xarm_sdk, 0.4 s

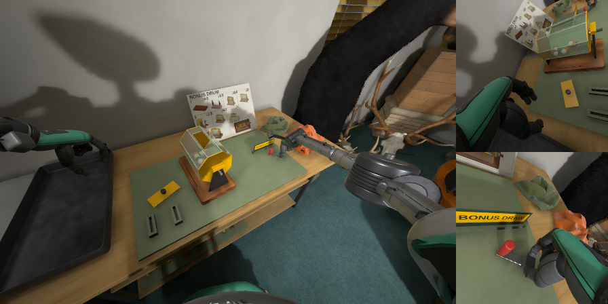R 655 -409 30, 0 0 -100, 90 -44 0, 6, tips 14 32 124, 17 62 126, 6 44 68, -10 40 60, -21 40 55. L 452 311 284, 0 0 -100, -88 48 0, 38, tips 15 -21 124, 23 -73 125, 6 -74 125, -10 -41 66, -21 -39 59. Base. Head -9 40. Camera 101 -14 605, 73 -12 -68, -16 -99 1
right.set_servo_cartesian([655.1, -409.2, 30.5, 180.0, -0.1, 63.7])
right.set_gripper_position(53)
right.move_thumb(13.8, 31.8, 123.7)
right.move_index(17.4, 62.0, 125.6)
right.move_middle(6.5, 43.6, 68.3)
right.move_ring(-9.6, 40.1, 60.4)
right.move_little(-20.9, 39.6, 54.9)
left.set_servo_cartesian([451.6, 311.1, 284.2, 179.8, -0.2, -118.7])
left.set_gripper_position(334)
left.move_thumb(15.2, -20.7, 124.1)
left.move_index(23.5, -73.3, 125.0)
left.move_middle(6.2, -73.5, 125.5)
left.move_ring(-9.7, -40.6, 66.2)
left.move_little(-21.4, -38.8, 59.5)
base.move(0.0, 0.0, 0.0)
head.move(-9.4, 40.4)

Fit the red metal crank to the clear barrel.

right.set_servo_cartesian([650.7, -402.7, 64.7, 179.5, 1.6, 66.4])
right.set_gripper_position(0)
right.move_thumb(19.2, 60.6, 111.8)
right.move_index(20.9, 32.2, 111.8)
right.move_middle(6.5, 43.7, 64.1)
right.move_ring(-9.6, 40.6, 57.8)
right.move_little(-21.0, 40.5, 52.6)
left.set_gripper_position(332)
left.move_thumb(15.3, -20.5, 124.1)
left.move_index(23.4, -72.6, 124.9)
left.move_middle(6.2, -73.6, 125.5)
left.move_ring(-9.8, -40.6, 65.7)
left.move_little(-21.3, -38.8, 59.5)
base.move(0.0, 0.1, 0.0)
head.move(-9.3, 40.4)
